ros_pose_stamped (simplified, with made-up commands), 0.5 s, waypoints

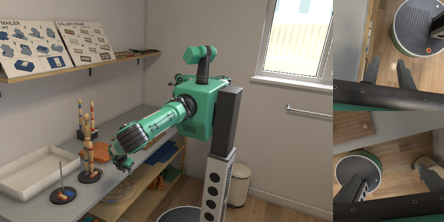R 419 -457 279, 0 0 -100, 0 -100 0, 110. L 304 364 105, 2 -44 -90, -100 -5 0, 33. Base. Camera -449 1342 927, 44 -83 -34, -87 -49 6
right_pose: {position: {x: 0.4193, y: -0.4571, z: 0.2795}, orientation: {x: -1.000, y: 0.000, z: 0.001, w: 0.000}}
right_gripper: {position: 0.1100}
left_pose: {position: {x: 0.3039, y: 0.3645, z: 0.1054}, orientation: {x: 0.706, y: -0.672, z: 0.164, w: 0.154}}
left_gripper: {position: 0.0331}
base: {forward: 0.0000, left: 0.0000, turn_left: 0.000}

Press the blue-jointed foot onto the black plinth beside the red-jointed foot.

right_pose: {position: {x: 0.4195, y: -0.4572, z: 0.2794}, orientation: {x: -1.000, y: 0.000, z: 0.002, w: 0.001}}
left_pose: {position: {x: 0.3557, y: 0.1749, z: 0.1257}, orientation: {x: 0.748, y: -0.634, z: 0.151, w: 0.127}}
